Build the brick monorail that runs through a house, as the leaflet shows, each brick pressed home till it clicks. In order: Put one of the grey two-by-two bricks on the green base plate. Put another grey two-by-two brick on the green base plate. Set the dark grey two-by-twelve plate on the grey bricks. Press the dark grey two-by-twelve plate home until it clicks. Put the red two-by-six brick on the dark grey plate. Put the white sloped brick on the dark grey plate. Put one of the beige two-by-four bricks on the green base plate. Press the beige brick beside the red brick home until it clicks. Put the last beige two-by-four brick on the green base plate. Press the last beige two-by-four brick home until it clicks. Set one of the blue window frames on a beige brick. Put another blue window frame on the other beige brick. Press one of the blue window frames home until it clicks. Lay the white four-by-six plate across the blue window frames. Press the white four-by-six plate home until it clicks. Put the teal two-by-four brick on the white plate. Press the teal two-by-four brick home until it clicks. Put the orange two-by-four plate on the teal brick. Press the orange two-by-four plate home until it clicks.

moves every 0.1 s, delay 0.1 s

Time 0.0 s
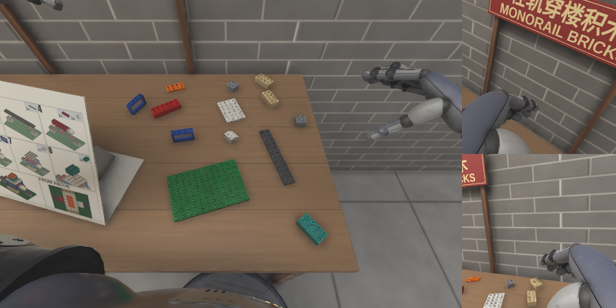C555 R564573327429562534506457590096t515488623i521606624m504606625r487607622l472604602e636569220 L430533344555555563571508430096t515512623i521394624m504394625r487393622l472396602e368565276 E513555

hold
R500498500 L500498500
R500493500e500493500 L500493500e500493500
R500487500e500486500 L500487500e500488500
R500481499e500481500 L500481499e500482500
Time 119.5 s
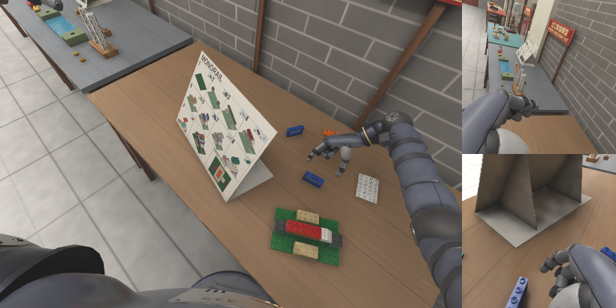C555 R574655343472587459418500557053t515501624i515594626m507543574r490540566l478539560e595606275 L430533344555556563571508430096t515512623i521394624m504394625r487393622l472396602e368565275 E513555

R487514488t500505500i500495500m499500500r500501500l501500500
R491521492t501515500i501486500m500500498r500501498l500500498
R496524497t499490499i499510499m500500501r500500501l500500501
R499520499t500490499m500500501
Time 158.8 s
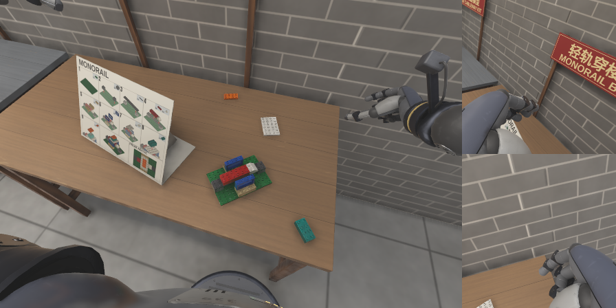C555 R577593346453571553574499567049t515503624i515591625m506544574r490540566l478539559e634569244 L430533344555555563571508430096t515512623i521394624m504394625r487393622l472396602e368565276 E513555

hold
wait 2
B500500504
B500500511
B500500521
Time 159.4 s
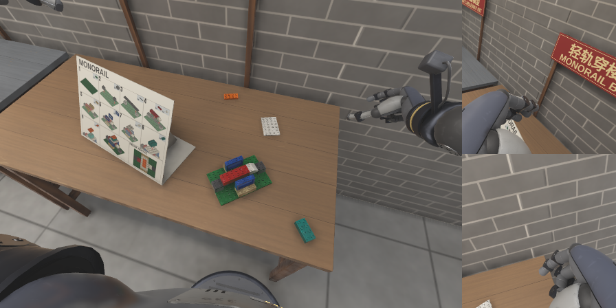C555 R577593346453571553574499567049t515503624i515591625m506544574r490540566l478539559e634569244 L430533344555556563571508430096t515512623i521394624m504394625r487393622l472396602e367565275 E513555

B500500529
R498500500 L498500499 B500500536
B500500543
R499500500 B500500550
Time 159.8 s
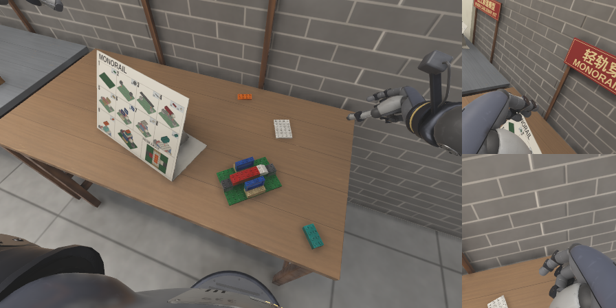C555 R577593346453571553574499567049t515503624i515591625m506544574r490540566l478539559e634570246 L430533344555556563571508430096t515512623i521394624m504394625r487393622l472396602e367565273 E513555

B500500556
R499499501 L499500500 B500500561
B500500566
B500500571
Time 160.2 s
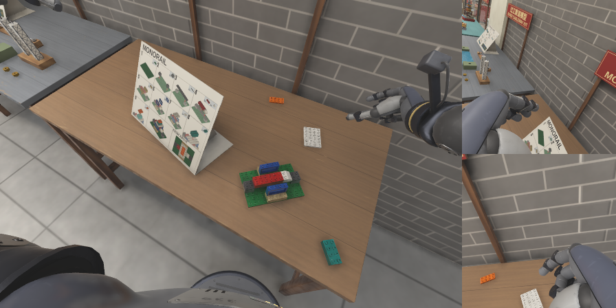C555 R576593346453571553574499567049t515503624i515591625m506544574r490540566l478539559e633570248 L430533344555556563571508430096t515512623i521394624m504394625r487393622l472396602e366566272 E513555

L499500499 B500500575
B500500578
B500500580
B500500581
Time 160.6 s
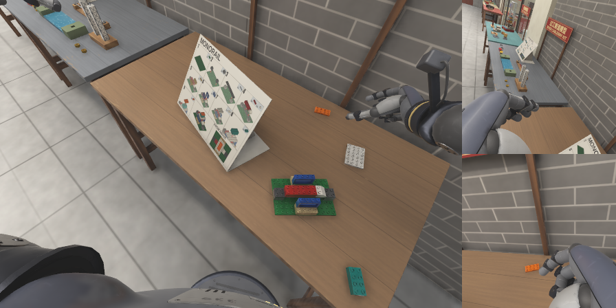C555 R576593346453571553574499567049t515503624i515591625m506544574r490540566l478539559e633570248 L430533344555556563571508430096t515512623i521394624m504394625r487393622l472396602e366566272 E513555

B500500582
B500500582
B500500580
B500500578
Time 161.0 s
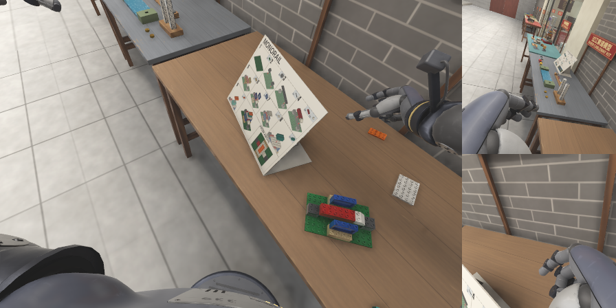C555 R576593346453571553574499567049t515503624i515591625m506544574r490540566l478539559e633570248 L430533344555555563571508430096t515512623i521394624m504394625r487393622l472396602e366566272 E513555

B500500575
B500500572
B500500567
B500500562
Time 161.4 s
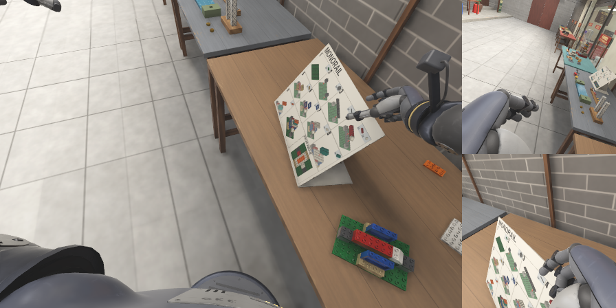C555 R576593346453571553574499567049t515503624i515591625m506544574r490540566l478539559e633570248 L430533344555555563571508430096t515512623i521394624m504394625r487393622l472396602e367566273 E513555

L501500500 B500500557
B500500551
R501500499 B500500544
B500500536
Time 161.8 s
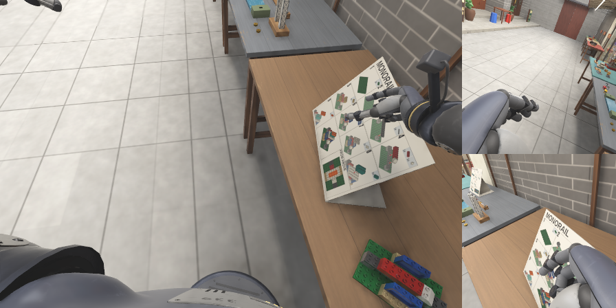C555 R576593346453571553574499567049t515503624i515591625m506544574r490540566l478539559e634570246 L430533344555555563571508430096t515512623i521394624m504394625r487393622l472396602e367566274 E513555

B500500529
B500500521
L502500500 B500500513
R502500499 L502500501
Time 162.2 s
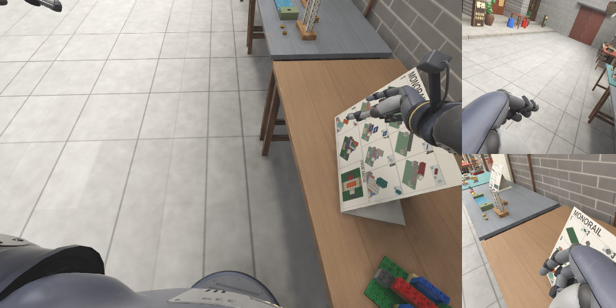C555 R577593346453571553574499567049t515503624i515591625m506544574r490540566l478539559e634570244 L430533344555555563571508430096t515512623i521394624m504394625r487393622l472396602e368565275 E513555

B504500500
B512500499
B522500500
B530500500
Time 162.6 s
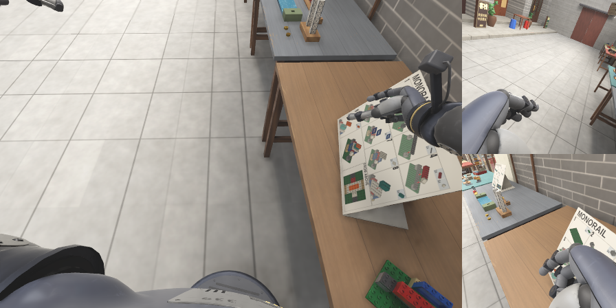C555 R577592346453571553574499567049t515503624i515591625m506544574r490540566l478539559e635570247 L430533344555555563571509430096t515512623i521394624m504394625r487393622l472396602e368565279 E513555

B538500499
B545500499
B551500500
B556500500
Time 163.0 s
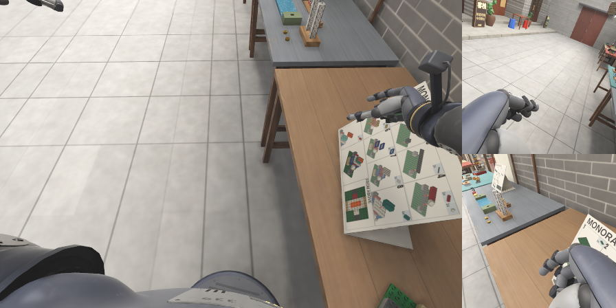C555 R577592346453571553574499567049t515503624i515591625m506544574r490540566l478539559e635570247 L430533344555555563571508430096t515512623i521394624m504394625r487393622l472396602e368565279 E513555

B561500500
R500501502 B565500500
B568500500
B569500499
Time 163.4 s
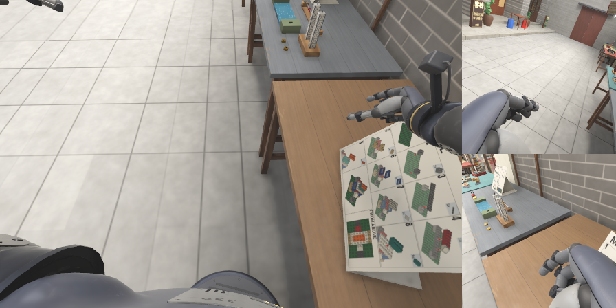C555 R577593346453571553574499567049t515503624i515591625m506544574r490540566l478539559e635570247 L430533344555555563571508430096t515512623i521394624m504394625r487393622l472396602e369565280 E513555

B569500499
L500499499 B567500500
B565500500
B562500500
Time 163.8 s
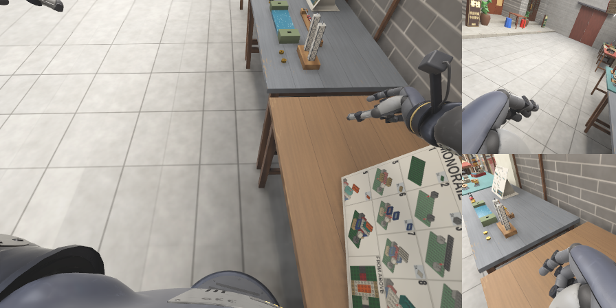C555 R577593346453571553574499567049t515503624i515591625m506544574r490540566l478539559e635569247 L430533344555556563571508430096t515512623i521394624m504394625r487393622l472396602e368565279 E513555

B558500500
B553500500
B547500500
B539500500
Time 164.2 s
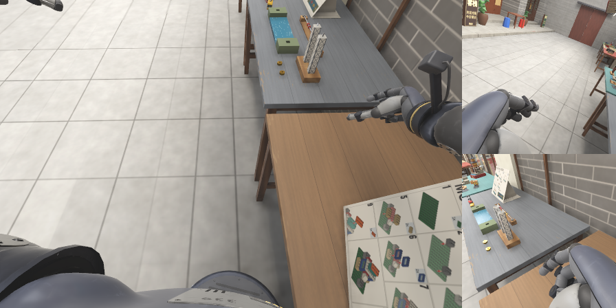C555 R577593346453571552574500567049t515503624i515591625m506544574r490540566l478539559e635569245 L430533344555556563571508430096t515512623i521394624m504394625r487393622l472396602e368565277 E513555

B531500500
B523500500
B515500500
B507500499
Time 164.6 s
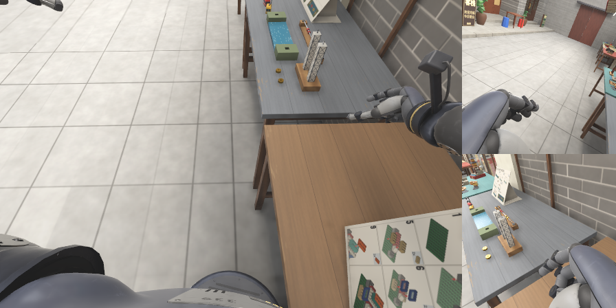C555 R577593346453571552574500567049t515503624i515591625m506544574r490540566l478539559e634569243 L430533344555556563571508430096t515512623i521394624m504394625r487393622l472396602e368565276 E513555

B501500497
B499500491
B500500484
B500500476
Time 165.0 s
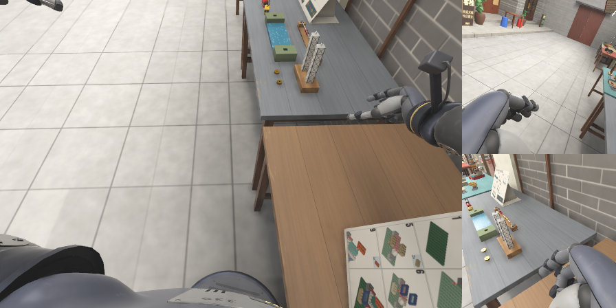C555 R577592346453571553574499567049t515503624i515591625m506544574r490540566l478539559e635570243 L430533344555555563571508430096t515512623i521394624m504394625r487393622l472396602e368565277 E513555

L502501503 B500500470
B500500463
R501500499 L501499499 B500500457
B500500451
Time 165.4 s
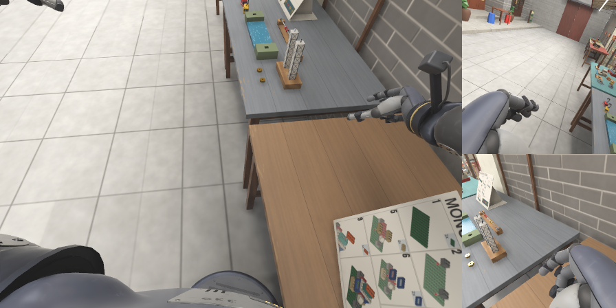C555 R577593346453571553574499567049t515503624i515591625m506544574r490540566l478539559e635569241 L430533344555556563571508430096t515512623i521394624m504394625r487393622l472396602e369565278 E513555

B500500446
R501500499 B500500442
B500500437
L501500500 B500500432
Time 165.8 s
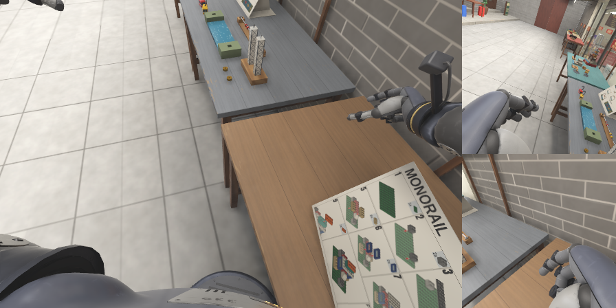C555 R577593346453571553574499567049t515503624i515591625m506544574r490540566l478539559e635569239 L431533344555556563571508430096t515512623i521394624m504394625r487393622l472396602e369565279 E513555

B500500428
R501500499500501501500 B500500425
B500500422
R500500500500500500500 B500500420
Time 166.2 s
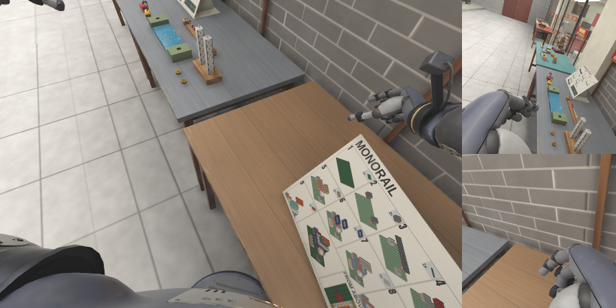C555 R577593345453570553575500567049t515503624i515591625m506544574r490540566l478539559e635569239 L431533344555556563571508430096t515512623i521394624m504394625r487393622l472396602e369564279 E513555

B500500419
B500500417
B500500416
B500500417
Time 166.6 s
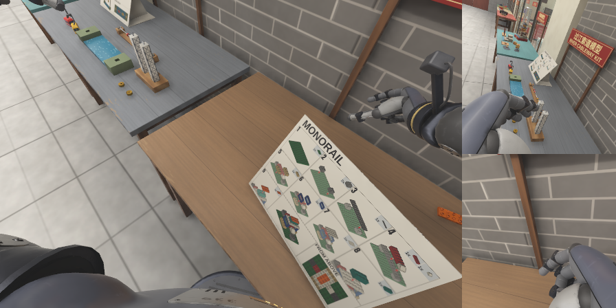C555 R577593345453571553574500567049t515503624i515591625m506544574r490540566l478539559e635569238 L431533344555556563571508430096t515512623i521394624m504394625r487393622l472396602e369564280 E513555

B500500418
B500500419
B500500421
B500500424
